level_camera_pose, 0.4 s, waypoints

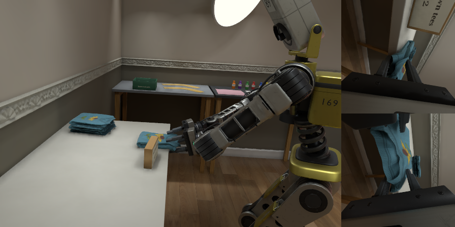R 27 465 1257, -94 32 -13, -31 -95 -5, 42. L 26 464 1150, -93 32 16, -32 -95 5, 41. Base. Camera 1255, 2 27 96, 100 -6 0
R507616564406532487469405495042 L506616537407532516468405505041 B500500500

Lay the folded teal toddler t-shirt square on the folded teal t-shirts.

R507615565406532487469405495022 L507616537407532516468405505021
